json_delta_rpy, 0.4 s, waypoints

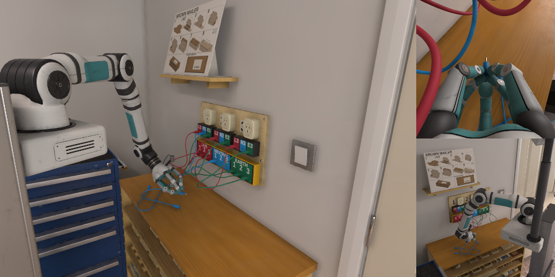R 573 -3 59, 7 -75 -65, -63 47 -61, 16, tips 0 -18 147, 18 -6 147, 7 6 144, 12 -17 93, -6 -4 143. Camera -250 -697 593, 81 53 -26, 55 -84 2

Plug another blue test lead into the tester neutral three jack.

{"arm": {"position": {"x": -22.4, "y": 5.0, "z": 44.3}, "rotation": {"roll": 4.3, "pitch": 1.3, "yaw": 4.5}, "grip": 0.09, "thumb": {"thumb_x": 0.0, "thumb_y": 0.1, "thumb_z": -0.1}, "index": {"index_x": -0.2, "index_y": 0.2, "index_z": -0.1}, "middle": {"middle_x": -11.9, "middle_y": -9.3, "middle_z": -9.9}, "ring": {"ring_x": 0.1, "ring_y": -0.1, "ring_z": 0.0}, "little": {"little_x": 14.1, "little_y": 8.7, "little_z": -11.0}}}
